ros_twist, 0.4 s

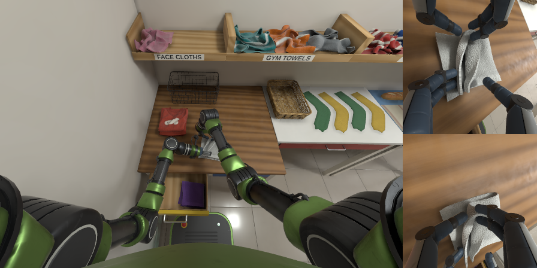R 598 -51 820, -1 -34 -94, -26 -91 33, 13, tips 0 -12 139, 12 17 143, -12 18 143. L 503 -23 820, 33 -54 -78, -44 -81 38, 47, tips 0 32 145, 12 -31 147, -12 -31 146. Base. Head 0 57. Camera 104 0 1639, 54 0 -84, 0 -100 0

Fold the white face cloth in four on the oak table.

right_twist: {linear: {x: 0.000, y: 0.005, z: 0.044}, angular: {x: 0.00, y: 0.00, z: 0.00}}
right_gripper: {position: 0.046}
right_thumb: {thumb_x: 0.000, thumb_y: 0.000, thumb_z: 0.000}
right_index: {index_x: 0.000, index_y: 0.000, index_z: 0.000}
right_middle: {middle_x: 0.000, middle_y: 0.000, middle_z: 0.000}
left_twist: {linear: {x: 0.002, y: 0.004, z: 0.042}, angular: {x: 0.00, y: 0.00, z: 0.00}}
left_gripper: {position: 0.046}
left_thumb: {thumb_x: 0.000, thumb_y: 0.000, thumb_z: 0.000}
left_index: {index_x: 0.000, index_y: 0.000, index_z: 0.000}
left_middle: {middle_x: 0.000, middle_y: 0.000, middle_z: 0.000}
cmd_vel: {linear: {x: 0.000, y: 0.000}, angular: {z: 0.000}}
head: {pan: 0.00, tilt: 0.00}
